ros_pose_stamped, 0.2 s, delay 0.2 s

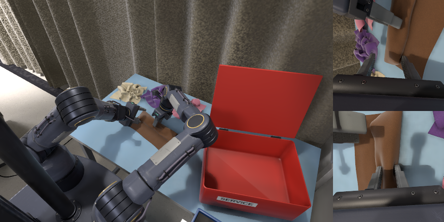R 520 -15 29, -18 30 -94, 97 -10 -22, 28. L 488 64 69, 72 -9 -69, -68 7 -73, 58. Base. Camera -66 -451 868, 59 38 -72, 54 -84 0
right_pose: {position: {x: 0.5205, y: -0.0148, z: 0.0294}, orientation: {x: -0.740, y: -0.649, z: -0.031, w: 0.174}}
right_gripper: {position: 0.0276}
left_pose: {position: {x: 0.4878, y: 0.0642, z: 0.0689}, orientation: {x: -0.612, y: 0.685, z: -0.300, w: 0.259}}
left_gripper: {position: 0.0580}
base: {forward: 0.0000, left: 0.0000, turn_left: 0.000}

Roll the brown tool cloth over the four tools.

right_pose: {position: {x: 0.5176, y: -0.0151, z: 0.0238}, orientation: {x: -0.735, y: -0.664, z: -0.095, w: 0.098}}
right_gripper: {position: 0.0257}
left_pose: {position: {x: 0.4931, y: 0.0787, z: 0.0791}, orientation: {x: -0.649, y: 0.704, z: -0.192, w: 0.215}}
base: {forward: 0.0001, left: 0.0000, turn_left: 0.000}
